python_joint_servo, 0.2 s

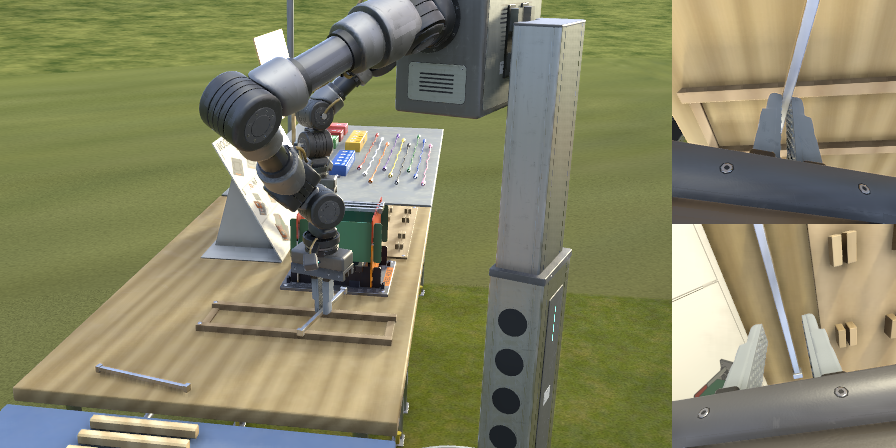R joints 73 13 -124 69 -49 -3 39, 525 -174 52, 0 0 -100, -93 -36 0, 34. L joints 50 66 -121 126 -27 -45 38, 185 358 74, 1 -7 -100, 100 7 0, 7. Torso joints 918. Base. Camera -553 1608 708, 47 -83 -31, -87 -50 1
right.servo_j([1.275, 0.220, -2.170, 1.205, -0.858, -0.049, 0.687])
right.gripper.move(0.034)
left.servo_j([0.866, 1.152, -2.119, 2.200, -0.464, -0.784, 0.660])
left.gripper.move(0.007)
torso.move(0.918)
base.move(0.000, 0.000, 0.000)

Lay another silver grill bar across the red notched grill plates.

right.servo_j([1.276, 0.221, -2.169, 1.208, -0.858, -0.051, 0.688])
left.servo_j([1.029, 1.038, -2.116, 2.242, -0.725, -0.754, 0.798])
left.gripper.move(0.000)
